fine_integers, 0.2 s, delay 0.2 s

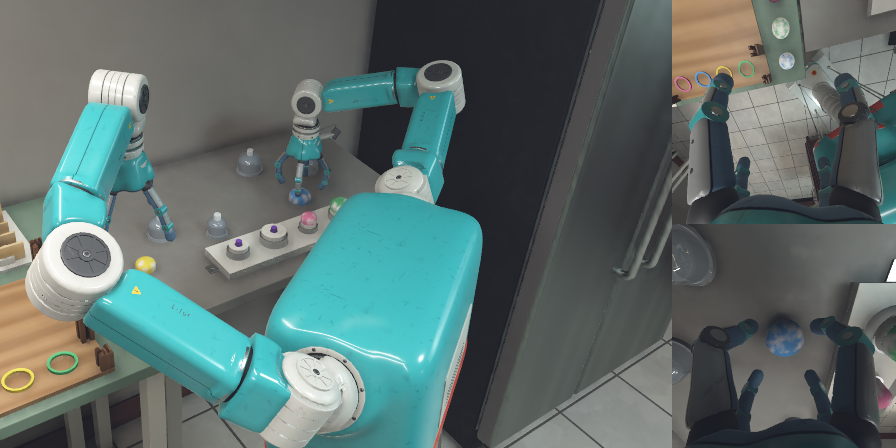R 349 -547 48, 0 0 -100, -21 98 0, 76, tips 0 -45 124, 45 0 123, 0 45 123, -45 0 123. L 412 76 301, 0 0 -100, 0 -100 0, 126, tips 0 73 123, 73 0 123, 0 -73 123, -73 0 123. Base. Camera -163 941 1023, 22 -79 -57, -94 -33 10
34946,-54750,4839,3248,-31248,-12,7639,0,-4456,12354,4499,0,12330,0,4523,12308,-4530,0,12337,41192,7584,30114,31413,3,-27,12610,0,7272,12312,7279,0,12309,0,-7278,12309,-7279,0,12308,0,0,0

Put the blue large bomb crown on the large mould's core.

34880,-54717,1794,3372,-31221,-20,6144,0,-3661,12355,3710,0,12331,0,3728,12309,-3741,0,12338,41203,7574,30104,31413,2,-15,12610,0,7273,12311,7279,0,12309,0,-7278,12309,-7280,0,12308,0,-2,2
